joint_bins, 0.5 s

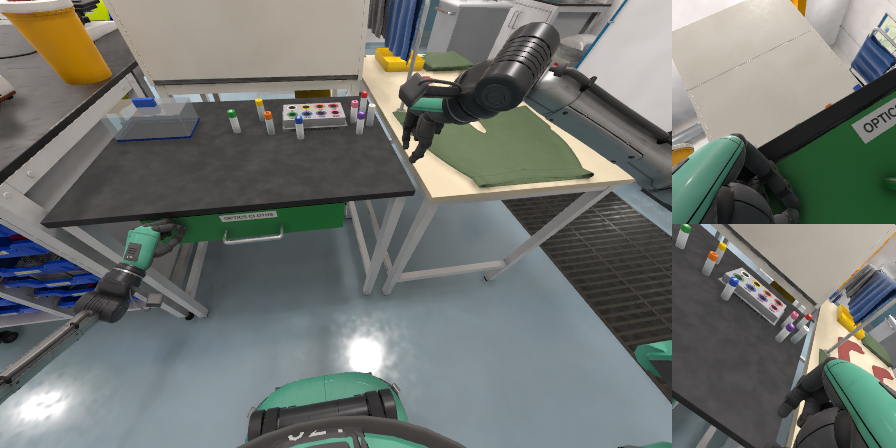R joints 69 64 -47 123 53 -80 48, 531 -222 989, 13 0 -99, 99 4 13, 13, tips 15 27 124, 15 67 125, 6 43 74, -10 40 66, -21 39 59. L joints 10 53 -27 80 33 33 21, 570 344 755, 78 -31 -54, -53 14 -84, 0, tips 13 -36 123, 19 -46 123, 6 -44 68, -10 -41 61, -22 -40 55. Torso joints 208. Base. Head -8 42. Camera 153 -12 1250, 61 -10 -78, -14 -99 2

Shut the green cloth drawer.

128 129 128 129 128 128 128 36 128 128 128 128 128 128 128 128 128 128 128 128 128 128 128 76 130 177 174 129 98 116 64 127 143 129 126 110 129 128 128 132 128 128 130 128 128 130 128 128 128 128 128 128
